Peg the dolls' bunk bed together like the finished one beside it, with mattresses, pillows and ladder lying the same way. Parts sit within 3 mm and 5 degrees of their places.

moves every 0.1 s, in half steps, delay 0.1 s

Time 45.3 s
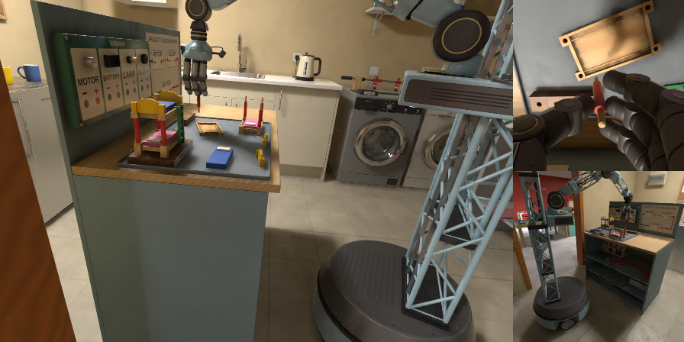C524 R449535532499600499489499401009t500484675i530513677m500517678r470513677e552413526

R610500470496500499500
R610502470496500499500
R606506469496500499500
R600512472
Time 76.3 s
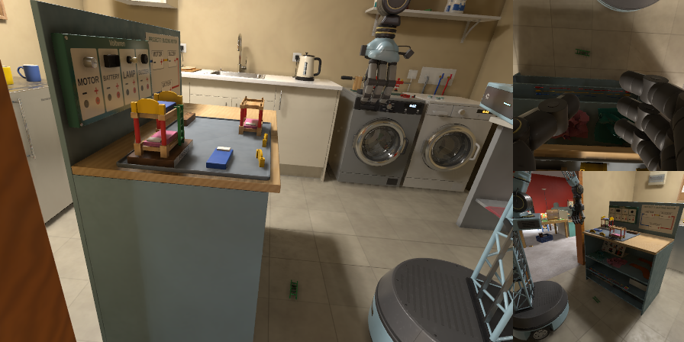C524 R599525491500600500495500400040t500467676i530530678m500531679r470531678e669363478

R500550500e494546503
R500552500e493546504
R500546500e497544503
R501542501e499542501
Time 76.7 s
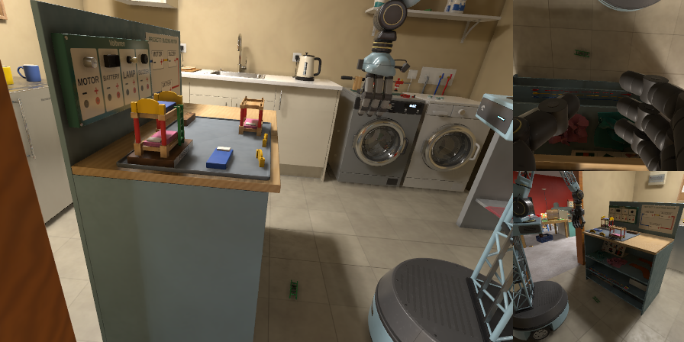C524 R599536491500600499495499400040t500467676i530530678m500531679r470531678e668373479

R500540500e501540499
R500540500e501540499
R500542500e500542500
R500540500e501542499
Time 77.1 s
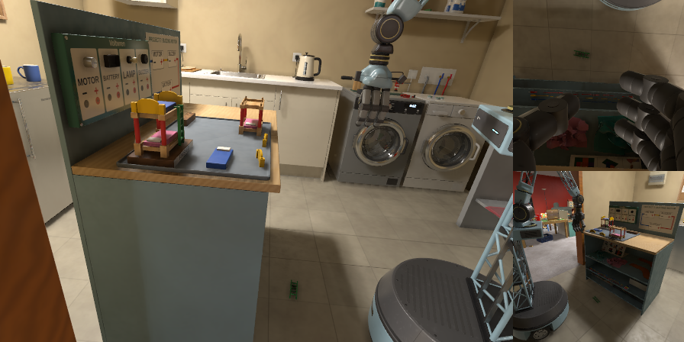C524 R599545491500600500495500400040t500467676i530530678m500531679r470531678e668382479

R500540500e501542499
R500542500e500542500
R500544500e499542501
R500540500e501540499
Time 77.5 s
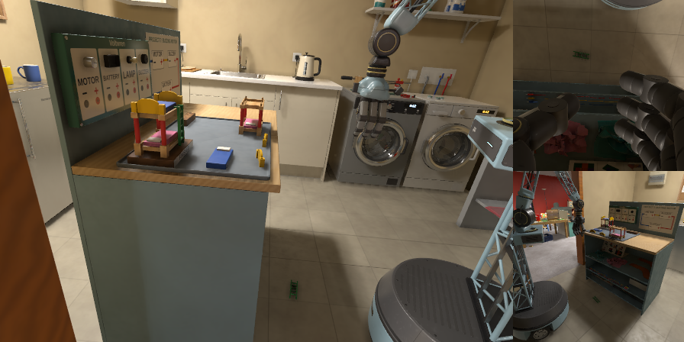C524 R599554491500600500495500400040t500467676i530530678m500531679r470531678e668391479

R500538500e501540499
R501540501e501540499
R501542501e499542501
R500540500e501540501
